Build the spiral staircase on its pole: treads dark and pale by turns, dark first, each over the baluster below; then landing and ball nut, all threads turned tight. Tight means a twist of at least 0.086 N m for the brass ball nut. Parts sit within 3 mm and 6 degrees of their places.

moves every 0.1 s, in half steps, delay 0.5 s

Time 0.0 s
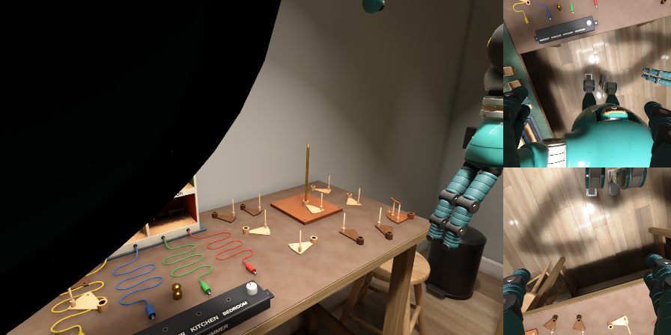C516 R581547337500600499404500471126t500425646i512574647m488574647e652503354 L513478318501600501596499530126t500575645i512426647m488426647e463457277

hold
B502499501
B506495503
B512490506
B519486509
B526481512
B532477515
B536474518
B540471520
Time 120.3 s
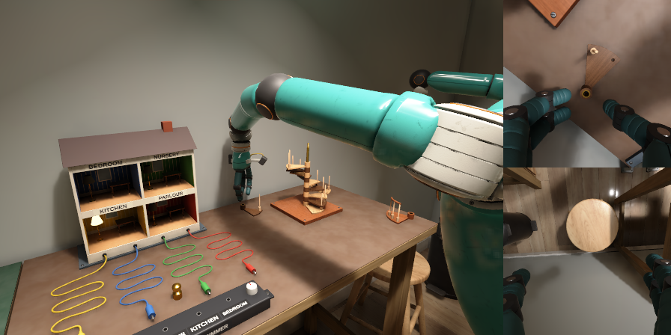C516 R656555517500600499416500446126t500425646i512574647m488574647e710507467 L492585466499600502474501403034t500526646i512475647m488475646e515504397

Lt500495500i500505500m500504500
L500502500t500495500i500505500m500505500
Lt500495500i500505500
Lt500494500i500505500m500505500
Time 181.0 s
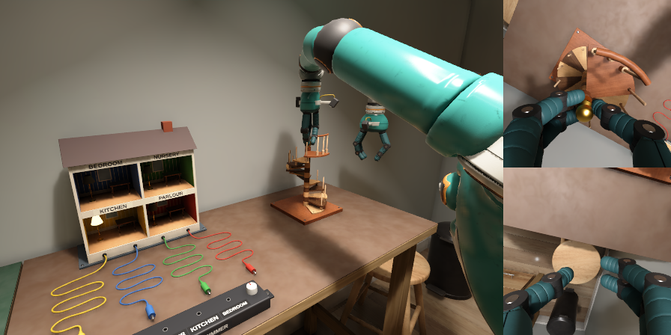C516 R604560486500600500424500565030t500476645i512523646m488523646e679503489 L545539464500600501455501411006t500512645i512489646m488489645e542482389

L499502504500614500500
L501502504500616500500
L501502504500616500500
L501502504500616500500e499508504
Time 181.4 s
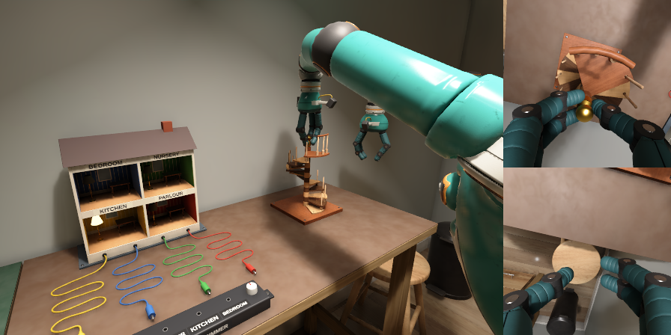C516 R604560486500600500424500565030t500476645i512523646m488523646e679503489 L545539464500600501424500435006t500512645i512489646m488489645e541483389

L503502505500616500500
L503502503500616500500
L503502503500614500500
L504502501500614500500
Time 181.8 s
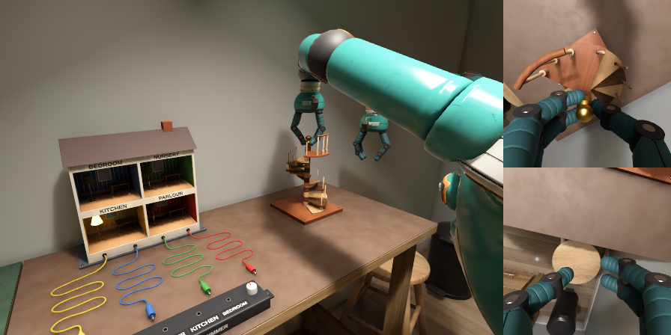C516 R604560486500600500424500565030t500476645i512523646m488523646e679503489 L545539465500600501401500514006t500512645i512489646m488489645e540486390

L504502501500616500500
L504502501500614500500
L504502499500614500500
L504502499500616500500
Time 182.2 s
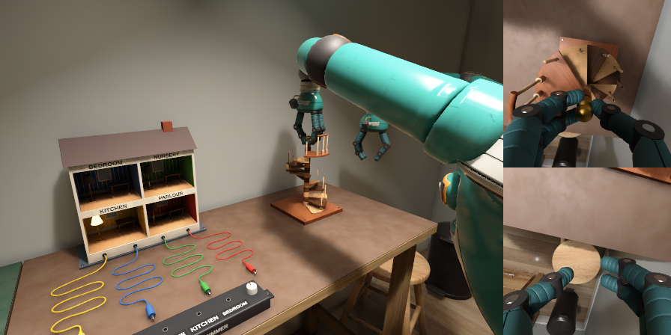C516 R604560486500600500424500565030t500476645i512523646m488523646e679502489 L545539465500600501446499584006t500512645i512489646m488488645e539488391

L502502499500616500500
L503500497500614500500
L503500497500614500500
L501502498500614500500
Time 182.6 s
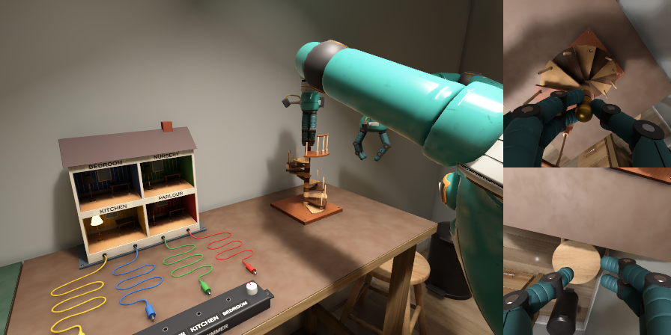C516 R604560486500600500424500565030t500476645i512523646m488523646e679502489 L545539466500600501528499596006t500512645i512489646m488488645e538491391

L501500498500616500500
L499500498500616500500e498502501
L499502498500614500500
L499500498500614500500
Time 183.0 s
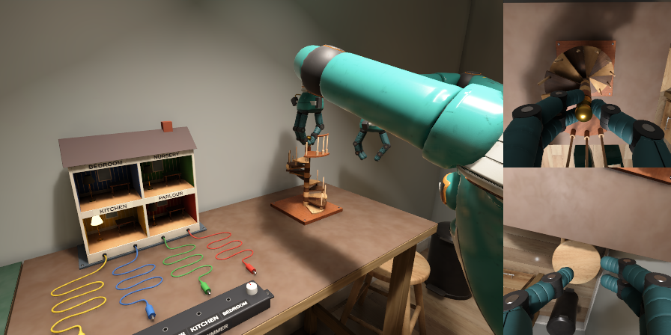C516 R604560486500600500424500565030t500476645i512523646m488523646e679502489 L546539465500600501591499541006t500512645i512489646m488488645e537493391

L498500499500616500500
L498500499500616500500
L498500499500608500500
L498500501500568500500
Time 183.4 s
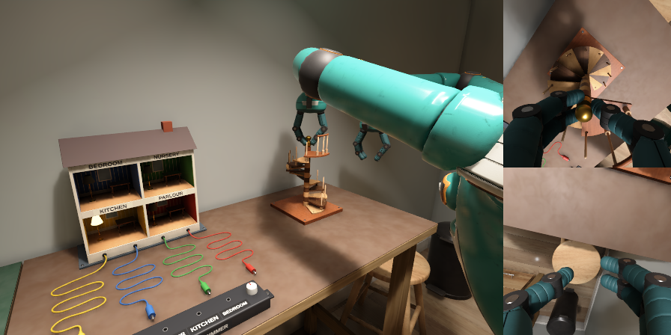C516 R604560486500600500424500565030t500476645i512523646m488523646e679502489 L546539465500600501591500458006t500512645i512489646m488488645e536494391

hold
hold
hold
L499500502500502500500t500494498i500505499m500503499
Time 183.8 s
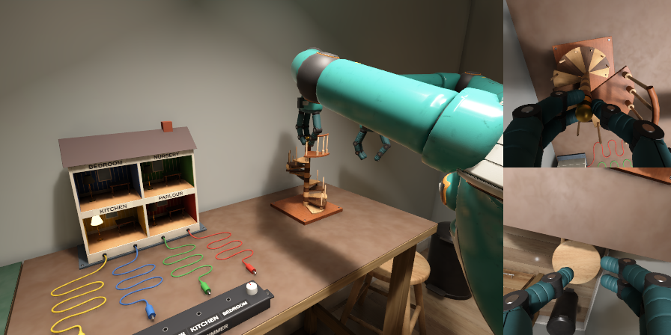C516 R604560486500600500424500565030t500476645i512523646m488523646e679503489 L546539464501600501527501404006t500512645i512489646m488488645e535496391

Lt500499500i500501500m500500501
L499500502500494500500t500501500i500499500m500498500
L501500502500478500500t500502500i500497500m500497500
L501502502500440500500t500503499i500496499m500496499
L501500502500406500500m500496500
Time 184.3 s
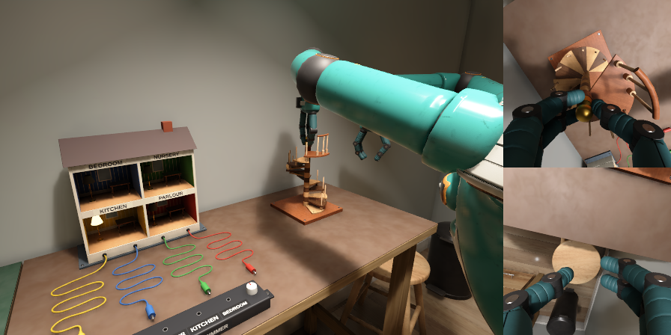C516 R604560486500600500424500565030t500476645i512523646m488523646e679503489 L545539464501600501508501400006t500512645i512489646m488488645e535496391

L502500501500390500500t500502499m500498500
L502500501500388500500m500501500e504486499
L500500500500386500500t500502500i500499500m500501500
L499498502500386500500i500499501m500500501
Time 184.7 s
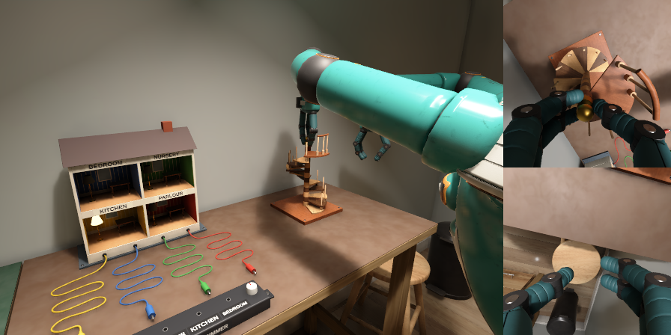C516 R604560486500600500424500565030t500476645i512523646m488523646e679503489 L545539464501600501514501401010t500514646i512487647m488487646e535496391

L499500502500386500500i500498501m500499501
L501500502500386500500
L501500502500386500500m500499500
L499500502500386500500
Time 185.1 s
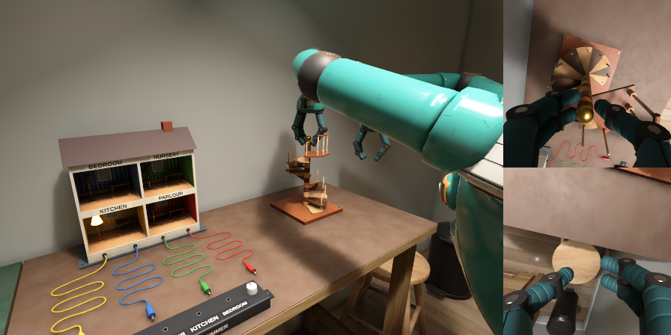C516 R604560486500600500424500565030t500476645i512523646m488523646e679503489 L546540465501600501578500438016t500517645i512484646m488484646e536495391

L499502502500388500500m500499500
L499500502500388500500
L498500499500388500500
L498500499500386500500
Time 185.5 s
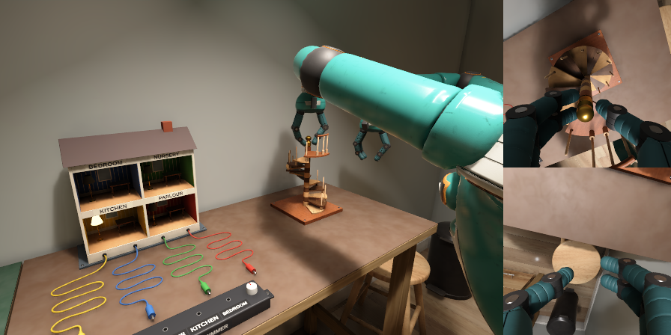C516 R604560486500600500424500565030t500476645i512523646m488523646e679502489 L546539465500600501598500518018t500518645i512483647m488483646e537493391

L498500499500386500500e505488497
L498500499500386500500
L498500499500386500500
L498500499500386500500
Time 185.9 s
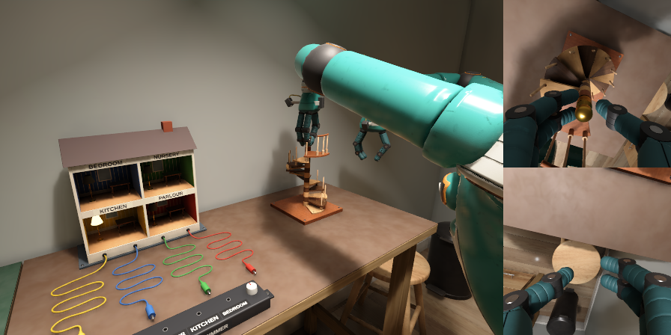C516 R604560486500600500424500565030t500476645i512523646m488523646e679502489 L546539465500600501552499586019t500518645i512483647m488483646e538492391

L498500499500388500500
L498500499500386500500
L501500498500386500500e507484496
L501500498500386500500
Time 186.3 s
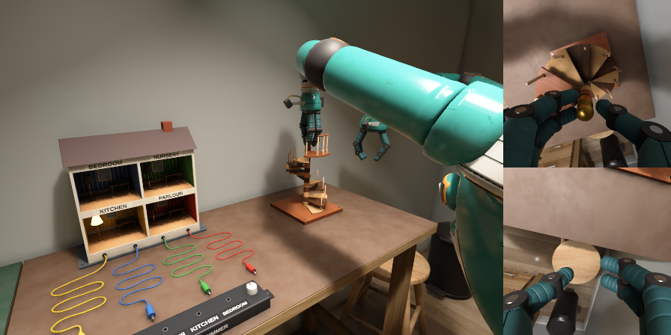C516 R604560486500600500424500565030t500476645i512523646m488523646e679503489 L545539465500600501470499595019t500518645i512483647m488483646e539490391

L501500498500388500500
L501500498500388500500
L501500498500386500500
L501500498500394500500
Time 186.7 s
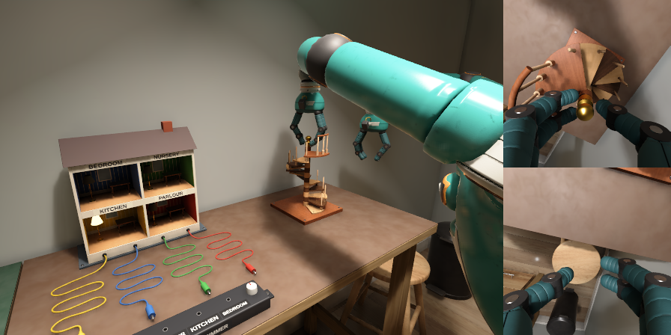C516 R604560486500600500424500565030t500476645i512523646m488523646e679503489 L545539465500600501408500540019t500518645i512483647m488483646e539488390

L501500498500434500500
L500500500500476500500
hold
hold
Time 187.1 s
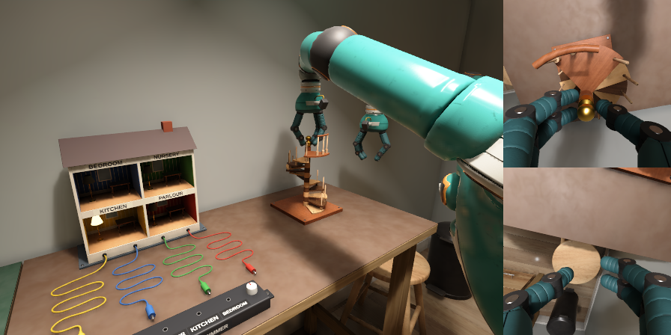C516 R604560486500600500424500565030t500476645i512523646m488523646e679503489 L545539465500600501409500458019t500518645i512483647m488483646e541485390

L500500500501498498500t500496500i500504500m500504500
L501498498501496498500i500505500
L501498498500496500500t500496500i500505500m500504500
L500500500500496500500t500496500i500505500m500505500
